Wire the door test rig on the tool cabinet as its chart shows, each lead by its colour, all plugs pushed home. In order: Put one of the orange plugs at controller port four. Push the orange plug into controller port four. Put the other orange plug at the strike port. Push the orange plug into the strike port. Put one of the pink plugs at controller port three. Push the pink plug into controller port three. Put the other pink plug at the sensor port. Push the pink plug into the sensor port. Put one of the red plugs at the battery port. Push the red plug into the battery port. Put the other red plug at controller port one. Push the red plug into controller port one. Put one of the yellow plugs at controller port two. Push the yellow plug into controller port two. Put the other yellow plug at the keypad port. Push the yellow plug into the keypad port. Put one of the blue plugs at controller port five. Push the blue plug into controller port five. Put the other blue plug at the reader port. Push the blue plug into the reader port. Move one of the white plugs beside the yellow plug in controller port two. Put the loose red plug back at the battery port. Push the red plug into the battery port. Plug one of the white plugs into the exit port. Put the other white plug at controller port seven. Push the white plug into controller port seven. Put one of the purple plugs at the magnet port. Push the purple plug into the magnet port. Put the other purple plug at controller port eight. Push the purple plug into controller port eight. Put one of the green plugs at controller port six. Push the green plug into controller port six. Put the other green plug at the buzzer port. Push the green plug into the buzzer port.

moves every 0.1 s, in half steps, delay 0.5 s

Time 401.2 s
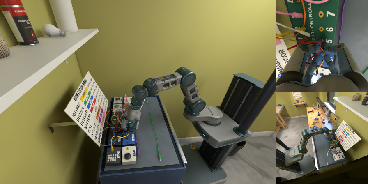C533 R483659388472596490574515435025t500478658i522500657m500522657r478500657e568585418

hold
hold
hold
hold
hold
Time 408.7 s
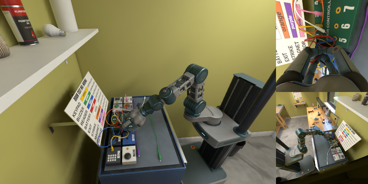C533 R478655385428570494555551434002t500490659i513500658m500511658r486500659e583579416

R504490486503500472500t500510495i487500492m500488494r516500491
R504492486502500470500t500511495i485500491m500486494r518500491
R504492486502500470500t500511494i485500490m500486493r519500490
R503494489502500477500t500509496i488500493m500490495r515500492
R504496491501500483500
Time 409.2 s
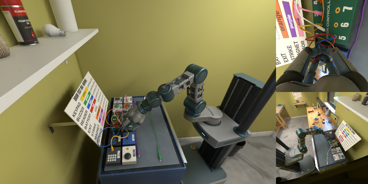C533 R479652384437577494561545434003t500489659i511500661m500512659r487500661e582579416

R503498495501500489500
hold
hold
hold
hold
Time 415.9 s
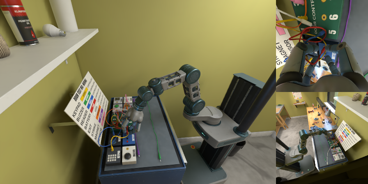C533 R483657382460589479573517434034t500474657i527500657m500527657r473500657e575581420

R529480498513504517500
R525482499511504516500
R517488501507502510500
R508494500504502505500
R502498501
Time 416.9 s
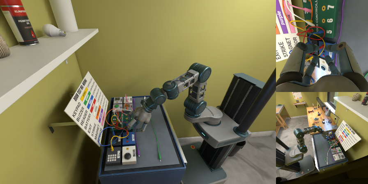C533 R490651382445583495565539435034t500474657i527500657m500526657r473500657e588577417

R512442513500500494500t500508497i488500495m500488495r511500495
R497442526500500492500t500498500i503500501m500503501r497500501
R478446539502500491500t500505498i492500497m500491497r509500497
R464452548502500491500t500496502i506500503m500506503r495500503
R461456546500500494500
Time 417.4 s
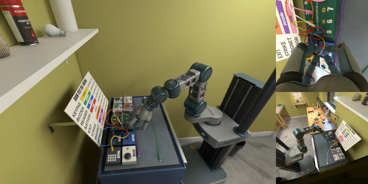C533 R492647383446584495565539435025t500478656i521500656m500521656r478500656e589577417

R469466538500500494500
R478476527
R489490511
R497496503
hold
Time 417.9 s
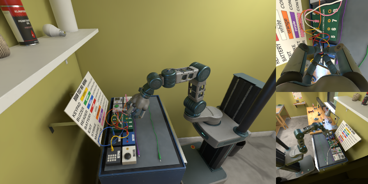C533 R488633391452587496568534435019t500480656i518500655m500518656r482500655e587577419

hold
hold
R511502516498508499500t500502500i496500499m500496499r503500499
R524504533496516495500t500510496i484500493m500484493r515500493
R544504560494528493500t500503499i494500498m500494498r505500498
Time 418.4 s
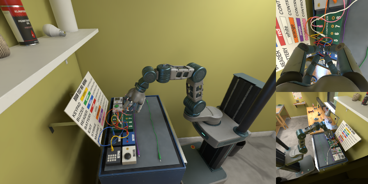C533 R484629396454589496569533435026t500477657i523500657m500523657r477500657e582579420

R558506581492540492500t500511495i484500492m500483492r516500492
R569506597491546490500t500499501i502500501m500501501r498500501
R572508602491550490500t500506497i492500496m500491496r508500496
R567512604489554491500t500495502i505500503m500505502r494500503
R555516607487558491500t500495503i508500504m500508504r493500504
R536522614483564490500r492500505
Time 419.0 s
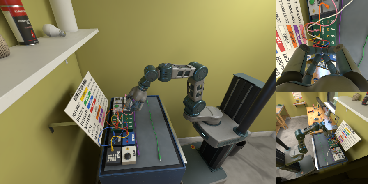C533 R489629403456590499562529427011t500484655i513500654m500513654r486500654e587577423

R519528619478570489500
R507534623476574490500
R502536624476576490500
R500538625479576491500
R499540623482576488500
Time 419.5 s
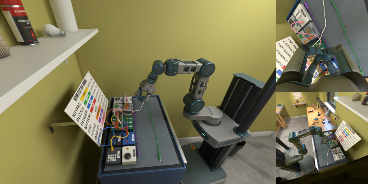C533 R506632430464593508523517404012t500483656i514500655m500514655r485500654e600576432

R495550616483568484500
R494560604484556482500
R495566585486538481500
R494562562489524484500
R497544532495512489500
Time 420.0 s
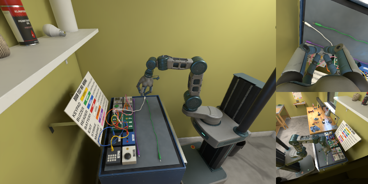C533 R508641462479597508457498410020t500481657i520500657m500519658r480500658e593577442

R497526513499506496500
hold
R500502500
hold
hold
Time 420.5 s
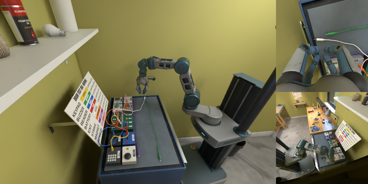C533 R507656487498600501422499438020t500481657i520500657m500519658r480500658e574584458

hold
hold
R510510497t500497500i503500500m500503500r498500500
R519522495
R529532494t500498500
R532538495498500499500
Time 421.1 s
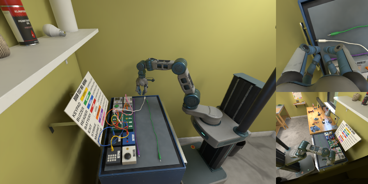C533 R507660489500600500420500440020t500481657i520500657m500519658r480500658e572585459

R524536495
R512528499500500500500
R506520498
R502512499
R500506500
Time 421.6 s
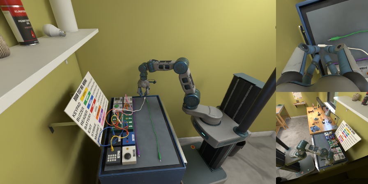C533 R511665488500600500420500440025t500478657i522500657m500522658r479500658e575583458

hold
Ri500500501
hold
hold
hold
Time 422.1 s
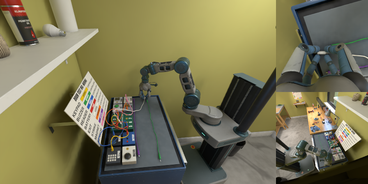C533 R514671487500600500420500440025t500478657i522500657m500522658r478500658e576583458

hold
hold
hold
R498500501t500505500i494500500m500495500r506500500
R499500502
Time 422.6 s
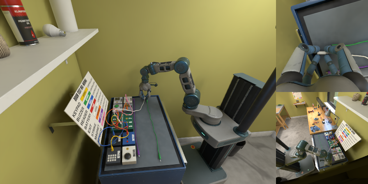C533 R514671487500600500420500440025t500478657i522500658m500522658r478500658e576583458

R499500502t500505500i494500500m500495500
Rt500505500i494500500m500495500r506500500
Rt500505498i491500496m500491496r509500496
Rt500505497r509500495
hold
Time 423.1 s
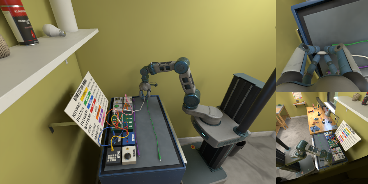C533 R514671487500600500420500440021t500480658i520500658m500520658r481500658e576583458

Rm500496498r505500497
Ri495500497m500496497r505500497
Rt500503499i494500497m500494497r506500497
R500500500t500504498i493500496m500493496r507500496
Ri491500495m500492496r508500496
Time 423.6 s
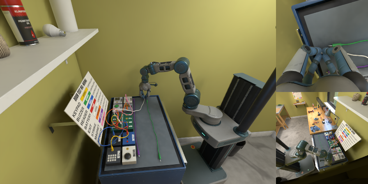C533 R514671488500600500420500440009t500486656i513500656m500514656r488500656e575583459

R500498500t500505497i490500494m500491495r510500495
R500494500t500506497i489500494m500490494r511500494
Ri488500493m500488493r512500493
Rt500507496i487500492m500487493r513500492
hold
Rt500509495i485500491m500485492r515500491
Ri483500490m500484491r516500490
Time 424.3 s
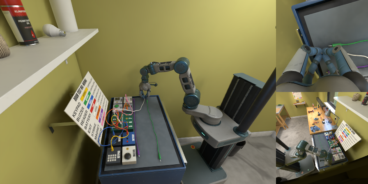C533 R514671488500600500420500440008t500486656i512500656m500514656r488500656e575583459

Rt500510494i482500489m500483490r517500489
Rt500511494i481500489m500482489r519500489
Ri480500488m500481489r520500488
R500496500t500512493i479500487m500480488r521500487
R500490500t500513493i478500486m500479487r522500486
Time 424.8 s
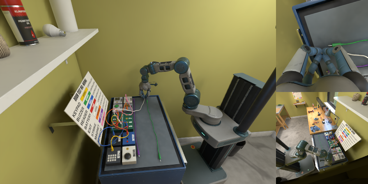C533 R514670488500600500420500440008t500486655i513500656m500513656r488500656e576583459

R499472498t500514492i477500485m500478486r523500485
R499450496499498504500i476500484m500477484r524500484
R497424488499498511500t500515491i475500483m500476484r525500483
R495402483499498517500t500516490i474500482m500475483r526500482
R491390476499496525500t500517490i473500481m500474482r527500481
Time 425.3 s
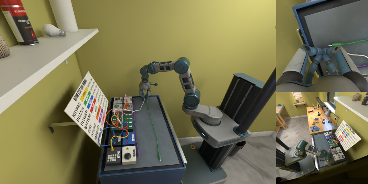C533 R514670488500600500420500440008t500486655i512500656m500513656r488500656e576583459

R489388470498496530500t500517489i472500480m500473481
R488388466497496534500t500518488i471500479m500472480r529500479
R487392460497494534500t500519488i470500478m500471479
R483398453495494535500m500470479r531500478
R480404443495496533500t500520487i468500476m500469477r531500476
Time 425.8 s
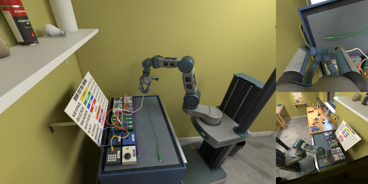C533 R512651485491600499422492438008t500486655i512500656m500513656r488500656e582580456

R478408436495498533500m500468476r532500475
R474410428497498534500t500521486i467500474m500467475r533500474
R474410428497498534500
R474410428497496534500t500523485i465500472m500466473r535500472
R472412431497498534500t500523484i464500471m500465472
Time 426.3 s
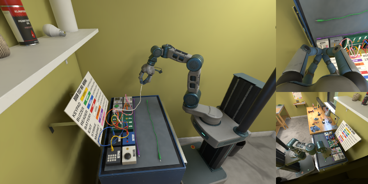C533 R508622474461592497430469436008t500486655i512500656m500513656r488500656e595577454

R472412431497498534500t500524484i463500470m500464471r536500470
R474412430499498534500
R473414433498498532500
R471422435498500532500
R470430438498500532500
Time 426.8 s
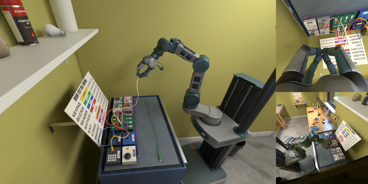C533 R501598456436576494444448436008t500486655i512500656m500513656r488500656e603576448

R471436440498500530500
R469438442498500530500
R468442445498502530500
R470446444497502528500
R476454453498500523500
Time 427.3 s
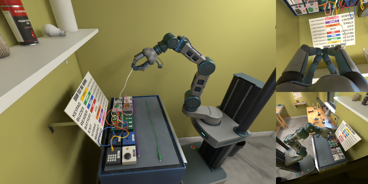C533 R493575438417555492462433436008t500486655i512500656m500513656r488500656e606576438

R483466469499500517500
R489480484499500511500
hold
hold
R500500500
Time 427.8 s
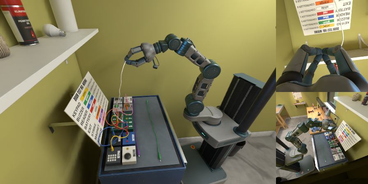C533 R485559422406532491480424438008t500486655i512500656m500513656r488500656e607576427

hold
hold
hold
hold
R499494504501500502500
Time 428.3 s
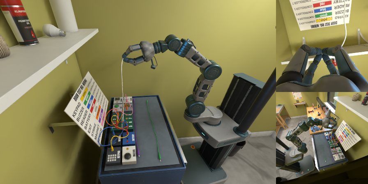C533 R483555419404526490485422439008t500486655i512500656m500513656r488500656e606576424

R498486509501500504500
R499474517500500506500
R500464523498500509500
R500454529497500513500
R498450532498500515500
R499448534498500515500
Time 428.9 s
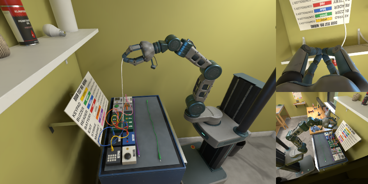C533 R483555419404526490485422439008t500486655i512500656m500513656r488500656e606576424

R504450530500500515500
R516458527499500511500
R528466519500500508500
R543478513
R556488507
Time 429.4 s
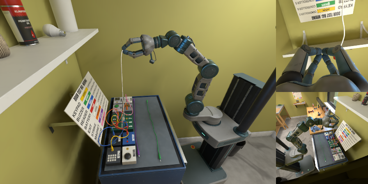C533 R483545425402517490492421440008t500486655i512500656m500513656r488500656e604576428

R564494505499500498500
R563498503499500496500
R559500494
R553500481501500496500
R546502464500500494500
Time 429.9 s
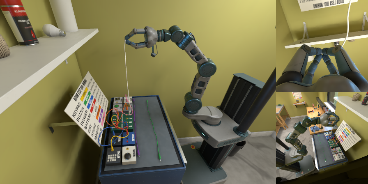C533 R488535432401508491499420440008t500486655i512500656m500513656r488500656e605576433

R538502450500500492500
R530504438500500492500
R528504430502500493500
R528506428502500493500
R526506430500500492500
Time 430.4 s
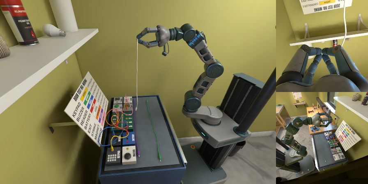C533 R504534431401510491497420440008t500486655i512500656m500513656r488500656e617578433

R524504439500500494500
R521504448501500496500
R516502460499500496500
R509502474499500496500
hold
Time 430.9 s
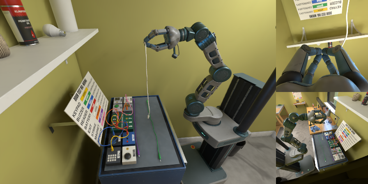C533 R513535415402517491493421439008t500487655i512500656m500513656r488500656e621580421

hold
R500500500
hold
hold
hold
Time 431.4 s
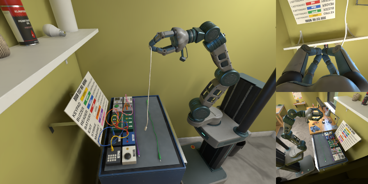C533 R518536402403521490489421439008t500487655i512500656m500513656r488500656e624580411

hold
hold
hold
hold
hold
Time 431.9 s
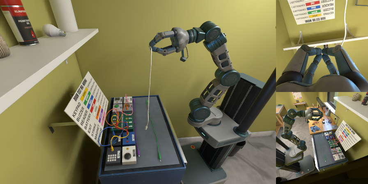C533 R518536402403521490489421439008t500487655i512500656m500513656r488500656e624580411

hold
hold
hold
hold
hold
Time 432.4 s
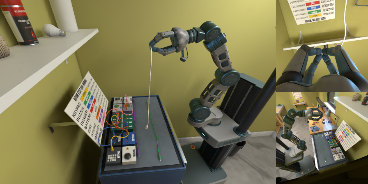C533 R518536402403521490489421439008t500487655i512500656m500513656r488500656e624580411

hold
hold
hold
hold
hold
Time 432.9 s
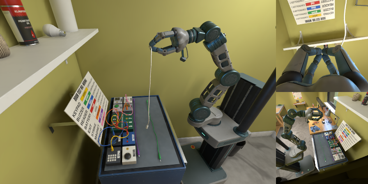C533 R518536402403521490489421439008t500487655i512500656m500513656r488500656e624580411

hold
hold
hold
hold
hold
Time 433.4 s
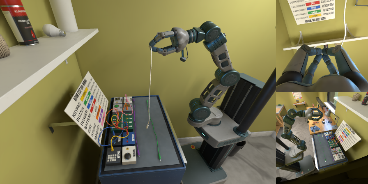C533 R518536402403521490489421439008t500487655i512500656m500513656r488500656e624580411

hold
R501506498
R502512493499500498500
R506520484501500498500
R508530477501500496500
R510538470500500494500
R512544470500500494500
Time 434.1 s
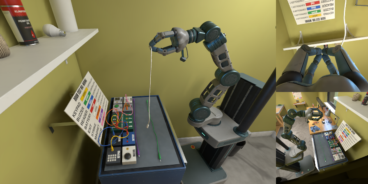C533 R518536402403521490489421439008t500487655i512500656m500513656r488500656e624580411

R514546467500500494500
R514546469500502492500
R512544476500502492500
R510544485500500494500
R506542507500500492500
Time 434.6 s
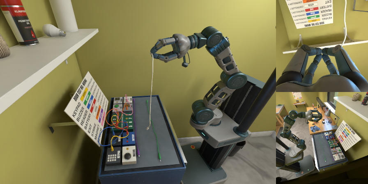C533 R520544397404525490486422439008t500487655i512500656m500513656r488500656e630581405

R502538529500500492500
R496534551499502490500
R492532567497502490500
R491530573497500490500
R493532579497500490500
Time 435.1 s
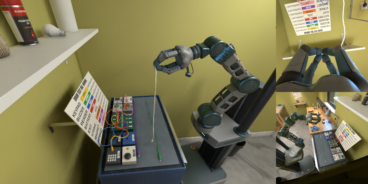C533 R523556391405530490482423439008t500487655i512500656m500513656r488500656e640582397

R493534579493502490500
R492536575488506487500
R488540576484508486500
R486544575479510485500
R484546575475514484500
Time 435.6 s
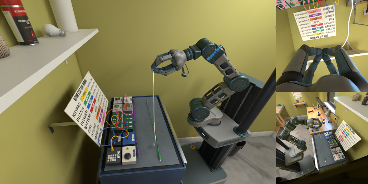C533 R522566406408538491475424440008t500487655i512500656m500513656r488500656e637586407

R483550573472516483500
R480554568470520483500
R477556565466522483500
R473560559462526484500
R470562556460530484500
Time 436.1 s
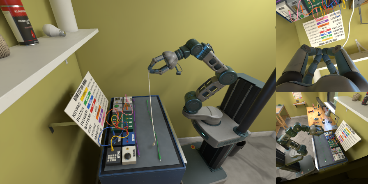C533 R519576426412547491462420453008t500487655i512500656m500513656r488500656e634586426

R472558547462528484500
R475548538469524486500
R483536530478520489500
R490524517486514494500
R496510507
